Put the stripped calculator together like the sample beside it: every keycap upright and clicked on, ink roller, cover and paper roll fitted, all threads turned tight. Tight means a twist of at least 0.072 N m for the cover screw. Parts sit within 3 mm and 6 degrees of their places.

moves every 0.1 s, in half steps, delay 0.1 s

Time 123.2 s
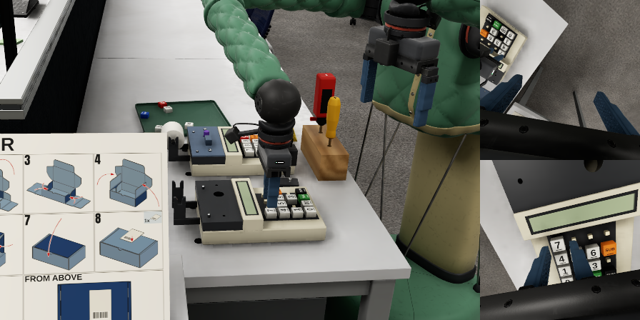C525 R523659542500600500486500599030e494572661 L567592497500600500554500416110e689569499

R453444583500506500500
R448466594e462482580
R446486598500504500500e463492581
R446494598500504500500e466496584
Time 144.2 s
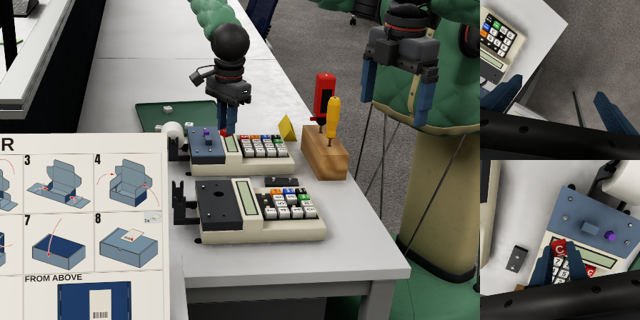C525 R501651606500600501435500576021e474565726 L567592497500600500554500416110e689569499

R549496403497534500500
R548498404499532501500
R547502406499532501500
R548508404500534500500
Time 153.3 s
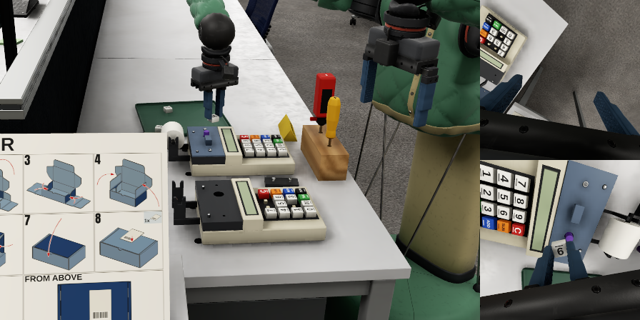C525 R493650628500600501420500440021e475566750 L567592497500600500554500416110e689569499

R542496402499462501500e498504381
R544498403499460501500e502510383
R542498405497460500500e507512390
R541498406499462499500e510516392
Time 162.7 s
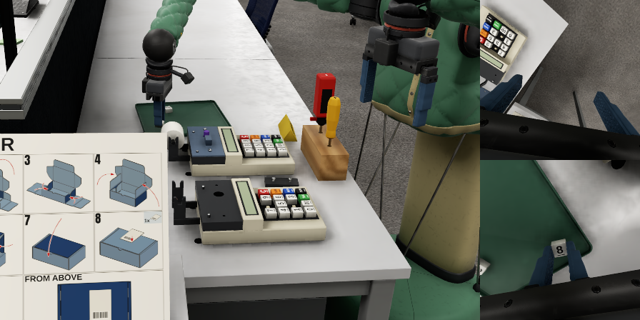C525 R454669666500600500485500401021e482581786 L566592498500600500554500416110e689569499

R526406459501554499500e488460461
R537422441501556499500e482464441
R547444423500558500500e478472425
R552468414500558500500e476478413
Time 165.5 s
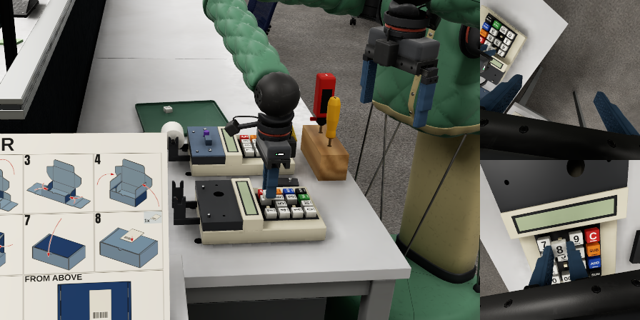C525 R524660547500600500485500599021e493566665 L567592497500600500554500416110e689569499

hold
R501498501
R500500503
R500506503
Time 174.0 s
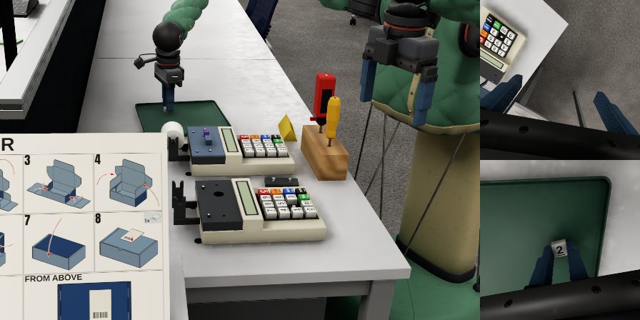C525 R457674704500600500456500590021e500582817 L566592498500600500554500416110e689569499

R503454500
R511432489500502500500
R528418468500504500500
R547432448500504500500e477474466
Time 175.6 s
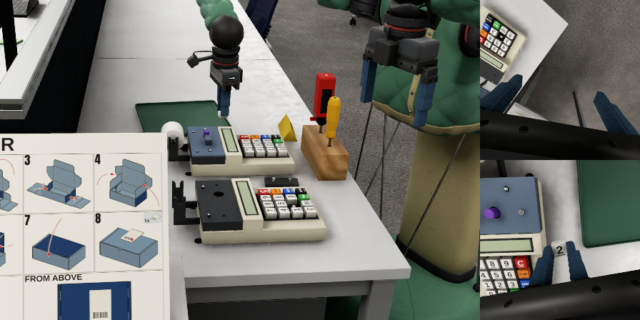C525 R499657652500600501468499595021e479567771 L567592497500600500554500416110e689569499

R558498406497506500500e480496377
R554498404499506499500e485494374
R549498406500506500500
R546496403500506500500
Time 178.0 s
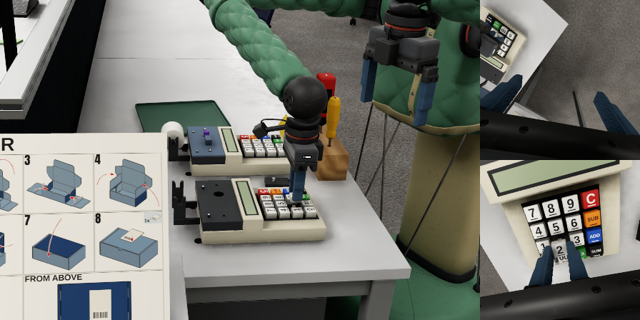C525 R538661549500600500486500599021e493572663 L567592498500600500554500416110e689569499

R500514503
R500510503
R501506504e507510487
R501504504
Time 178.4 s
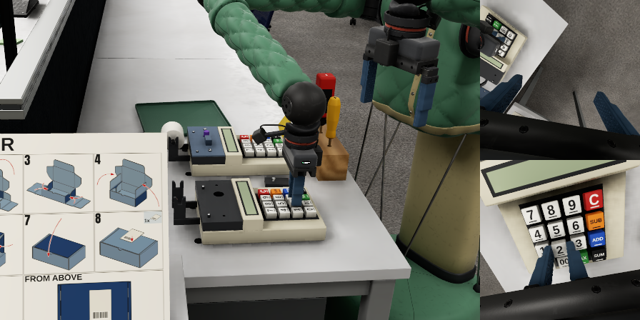C525 R537664549500600500486500599021e492574663 L567592497500600500554500416110e689569499

R500500503
hold
hold
hold
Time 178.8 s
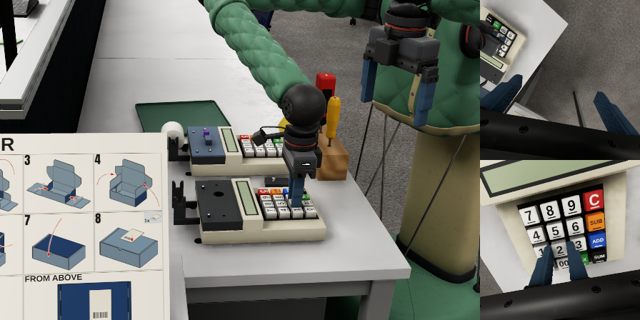C525 R537665549500600500486500599021e493574663 L567592498500600500554500416110e689569499

R501496501500500500510
R501498501500500500507
hold
hold
R500494503
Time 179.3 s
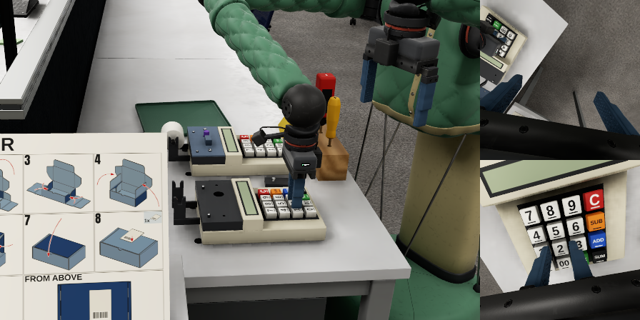C525 R537665549500600500487500599028e493574663 L567592498500600500554500416110e689569499

R500488503
R500486503500500500485
hold
hold
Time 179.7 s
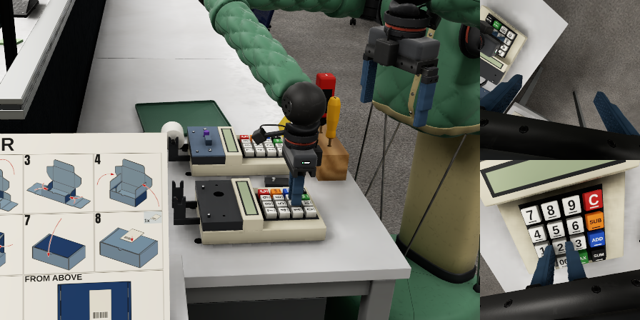C525 R537664549500600500487500599013e493573663 L567592498500600500554500416110e689569499

R501496501
R501500501
R500508503
R500514503
R500514503
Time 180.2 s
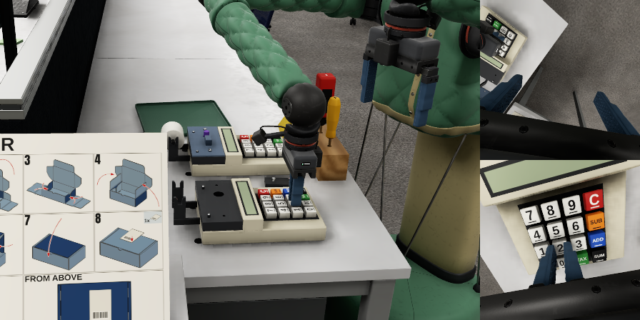C525 R537665549500600500486500599013e493574663 L567592498500600500554500416110e689569499

R500514503
hold
hold
R500502503
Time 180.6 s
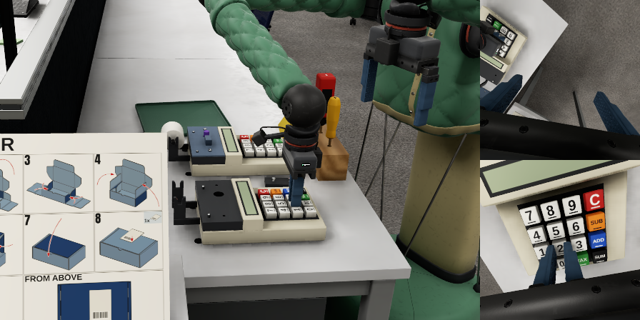C525 R537665549500600500487500599013e493574663 L567592498500600500554500416110e689569499

R500486503
R494462506500496500500
R486440512499492501514
R461436526499488501500
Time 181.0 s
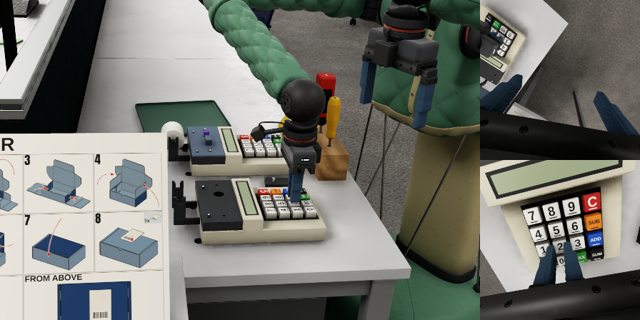C525 R536661550500600500485500599013e493573663 L566593497500600500554500416110e689569499

R434448539500484500500
R412470548501484499500
R403488551500484500500
R399496553500482500500
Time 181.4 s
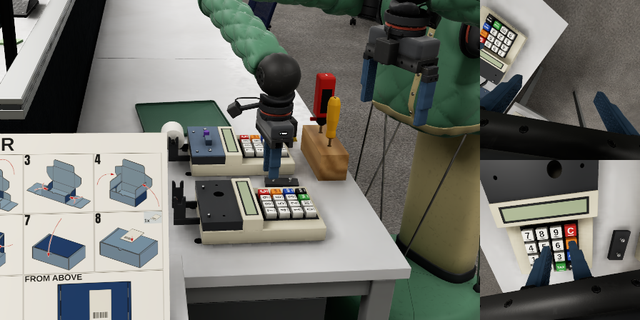C525 R524652556500600500475500597027e487568674 L567592498500600500554500416110e689569499

R403496551500482500500
R403496554500482500500e477508556
R406496557500482500500
R406496560500482500500
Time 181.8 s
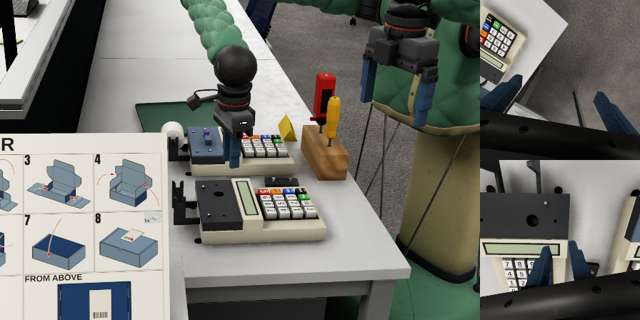C525 R500652569500600500461500592027e481569689 L567592498500600500554500416110e689569499

R409498559500484500500
R408498564500484500500
R411498567500482500500
R415496568499482501500
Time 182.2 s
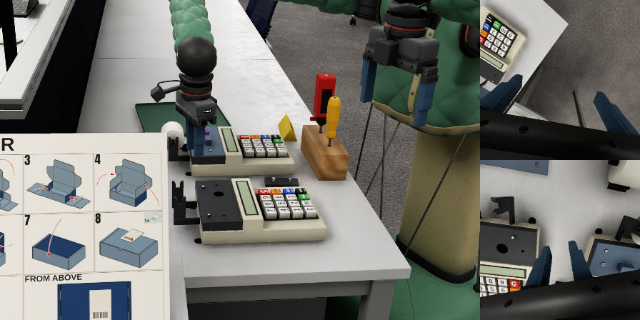C525 R480652582501600500450500586027e476570705 L567592498500600500554500416110e689569499

R418496571500482503500
R419498575501484501500e491510552
R419498578500484500500e492510554
R421496579500482500500e494512552
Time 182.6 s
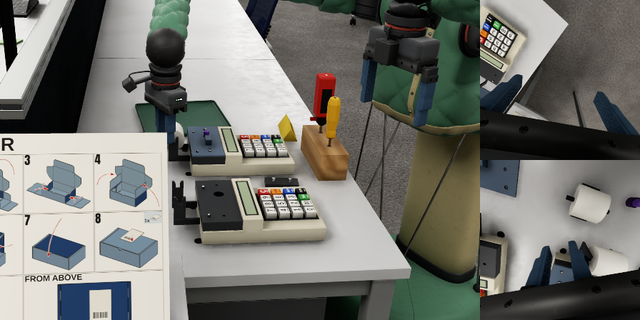C525 R463652597500600500439500579027e474572720 L567592498500600500554500416110e689569499

R421498582500482500500e495514554
R422500580500482500500
R425506578500482500500
R435526568500484500500
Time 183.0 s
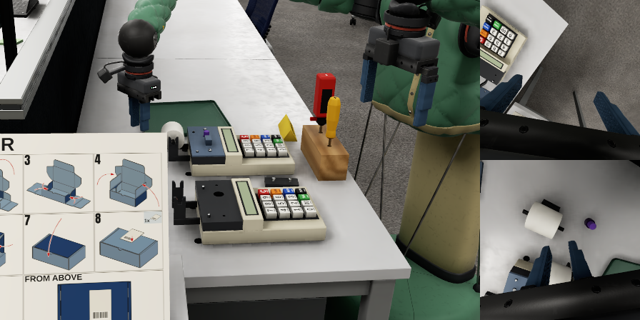C525 R446652614500600500429500570027e473573735 L567592498500600500554500416110e689569499

R446548556500486500500
R467556534501488501500
R485544516500490503500
R499524504
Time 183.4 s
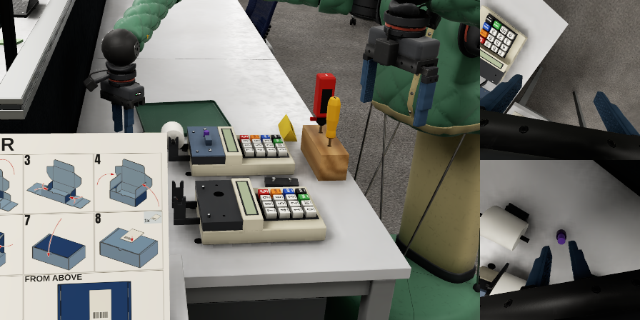C525 R436662623500600500422500562027e472579742 L567592498500600500554500416110e689569499

hold
hold
hold
R501508504
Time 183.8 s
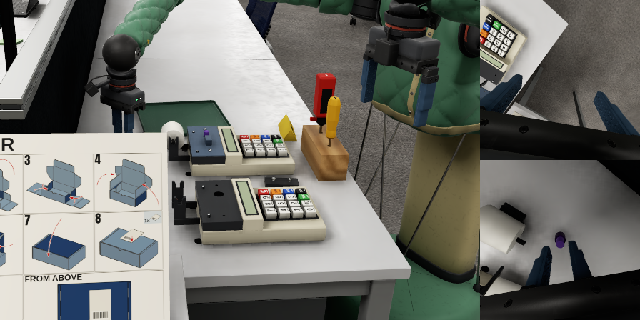C525 R436664624500600500421500561027e472580743 L567592498500600500554500416110e689569499

R501520504e498512482
R501530501
R501530501
R503522503
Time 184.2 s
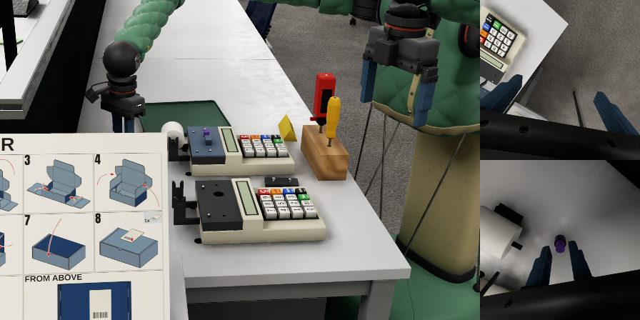C525 R436669624500600500421500561027e472581742 L567592498500600500554500416110e689569499

hold
hold
R500496503499500499473
hold
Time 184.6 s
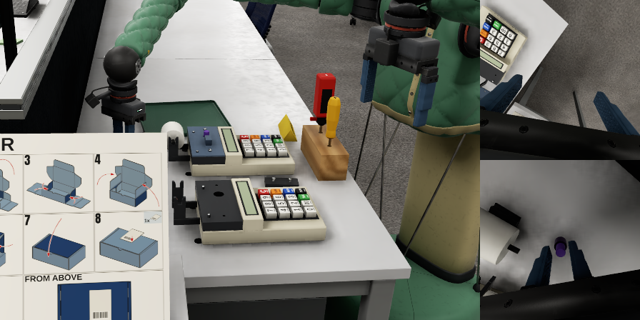C525 R436671624500600500421500561027e472583742 L567592498500600500554500416110e689569499

R500498503500500500500
hold
R501494501
R501472501500498500500
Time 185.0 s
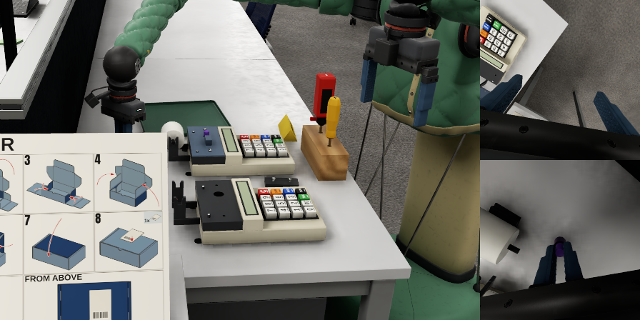C525 R436671624500600500421500561012e472583742 L567592498500600500554500416110e689569499

R503444500
R511418491500494500500
R522406480500492500500
R536410460500490500500e502462460
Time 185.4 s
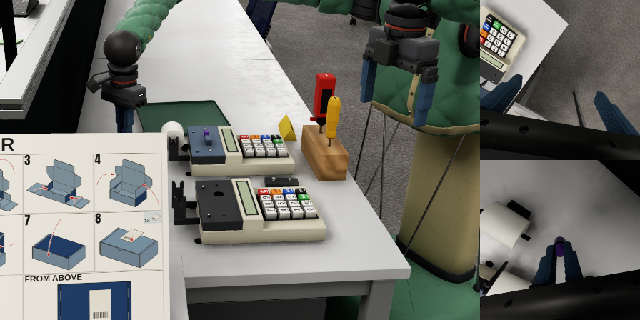C525 R438659622500600500419500559012e472579742 L567592498500600500554500416110e689569499

R550428445500490500500
R561454434501490499500
R569472425500490500500
R572486422500490500500
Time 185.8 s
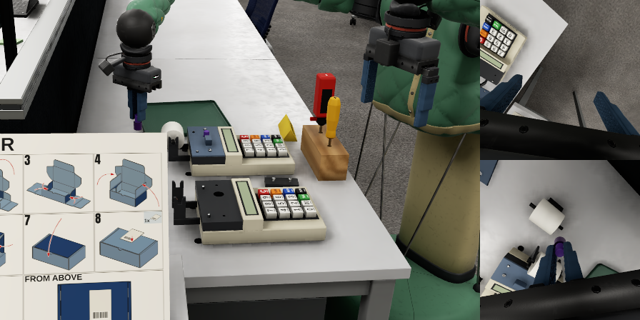C525 R449646609500600500415500553012e473571735 L567592497500600500554500416110e689569499

R572492422499490499500e506500414
R571498424499492499500
R574496421500490500500
R574498421500490500500
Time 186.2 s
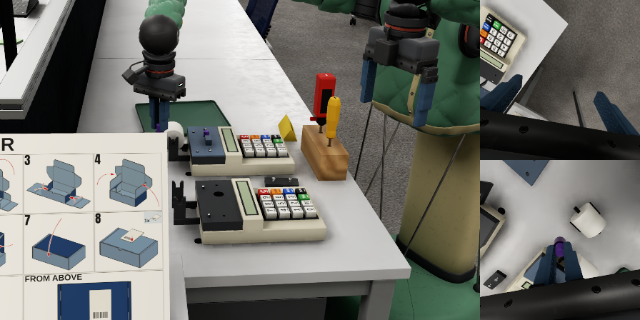C525 R464645592500600500412500547012e474569720 L567592498500600500554500416110e689569499

R572498422499490501500
R571498424497490500500
R572496422499490499500e523510408
R572500422500492500500e528506402
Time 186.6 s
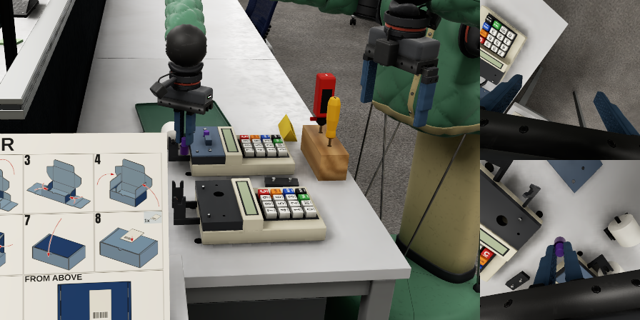C525 R479645575500600500408500540012e477570703 L567592497500600500554500416110e689569499

R572508422500490500500
R564522428499490501500
R557534438497492500500
R539540460499494499500
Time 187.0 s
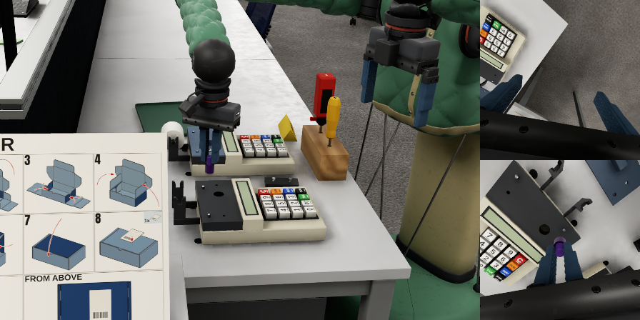C525 R493649558500600500406500533012e482571685 L567592497500600500554500416110e689569499

R520536483500496500500
R506522497
hold
hold
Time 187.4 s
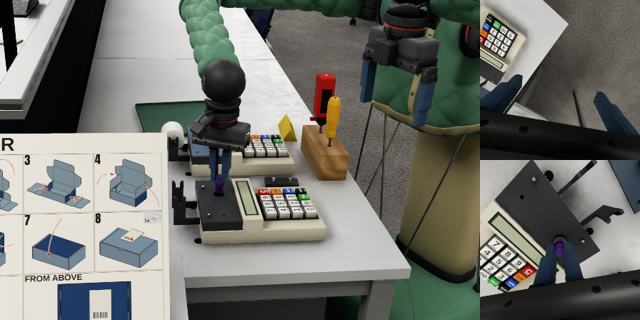C525 R497656554500600501405500531012e484576678 L566592498500600500554500416110e689569499

hold
hold
hold
hold
R500496506
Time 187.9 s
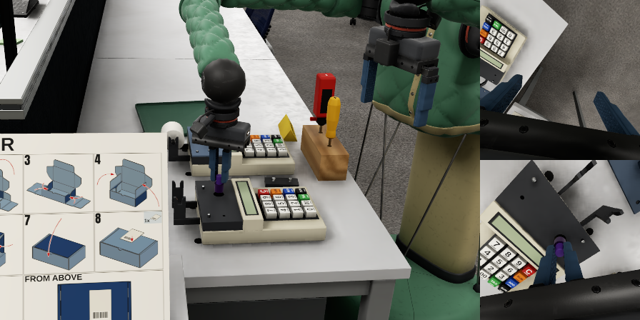C525 R497655554500600500405500531012e484576678 L567592497500600500554500416110e689569499

hold
hold
R501496501
hold
R501498501
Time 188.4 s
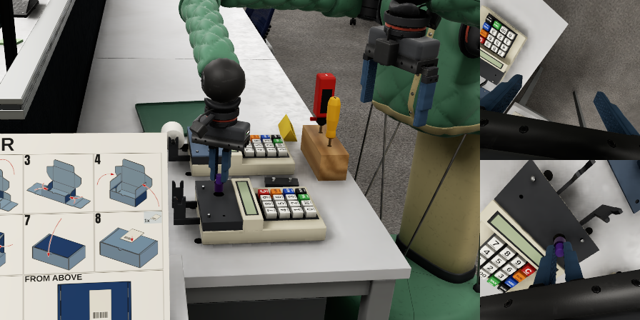C525 R497655554500600500405500531012e484575678 L567592498500600500554500416110e689569499

R500504503
R500510503
R500512503
R501514501
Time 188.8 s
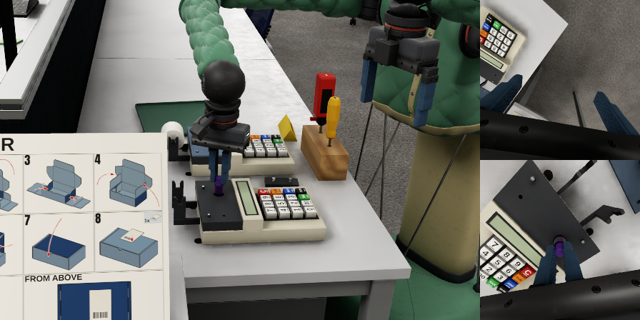C525 R497657554500600501405500531012e484576678 L567592498500600500554500416110e689569499

R501518501
R500520503
R500518503
R501510504
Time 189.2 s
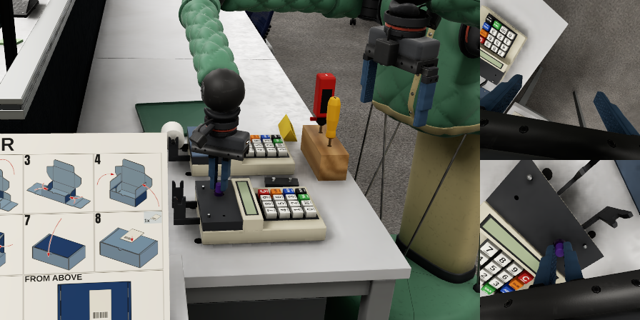C525 R497661554500600501405500531012e484579677 L567592498500600500554500416110e689569499

hold
R501502504
R501502504500498500500
hold
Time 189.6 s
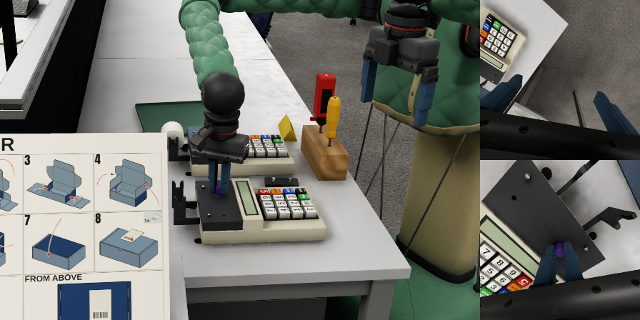C525 R497662554500600500405500531012e484579678 L567592498500600500554500416110e689569499

hold
R500502503501500499511
hold
hold
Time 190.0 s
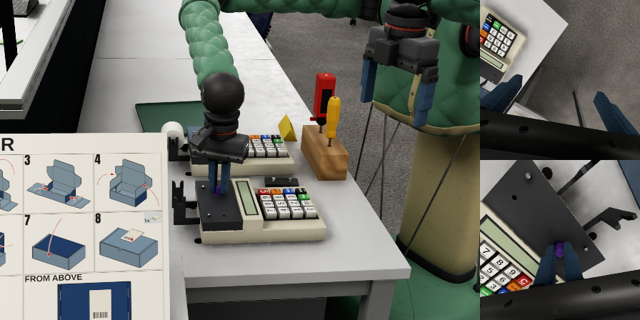C525 R497662554500600500405500530012e484579678 L567592498500600500554500416110e689569499

hold
R500482503499502501500
R500456503499506501500
R480440500500518500522
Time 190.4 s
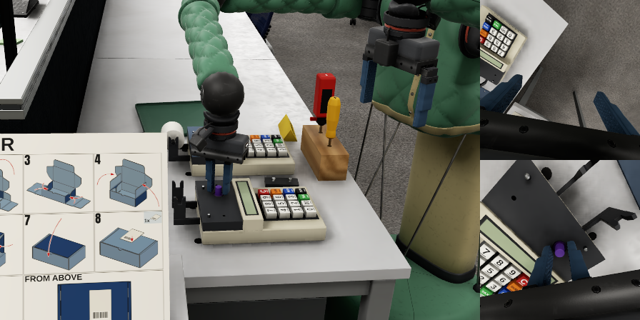C525 R497661554500600500405500531023e484579678 L566592497500600500554500416110e689569499

R446442495500536500500
R415454490500550500500
R402472489500554500500e512498476
R397488489500556500500
